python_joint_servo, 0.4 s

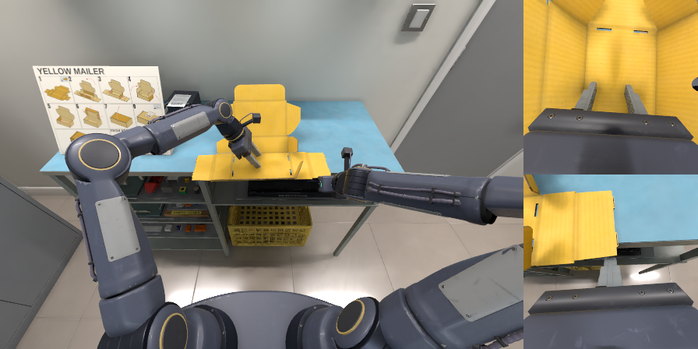R joints 40 20 46 125 -97 28 76, 493 -230 -14, 64 2 -77, 3 -100 1, 0. L joints 9 52 41 68 -24 65 -62, 578 16 18, 0 -51 -86, -100 0 -1, 49. Torso joints 374. Base. Head 0 49. Camera 50 0 535, 66 0 -75, 0 -100 0
right.servo_j([0.704, 0.350, 0.809, 2.180, -1.693, 0.487, 1.326])
right.gripper.move(0.000)
left.servo_j([0.151, 0.915, 0.721, 1.193, -0.420, 1.141, -1.083])
left.gripper.move(0.049)
torso.move(0.374)
base.move(0.000, 0.000, 0.000)
head.move(-0.002, 0.849)

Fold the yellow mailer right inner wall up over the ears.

right.servo_j([0.672, 0.263, 0.906, 2.076, -1.318, 0.566, 1.041])
left.servo_j([0.151, 0.918, 0.716, 1.201, -0.426, 1.130, -1.080])
left.gripper.move(0.050)
torso.move(0.373)
head.move(-0.003, 0.850)
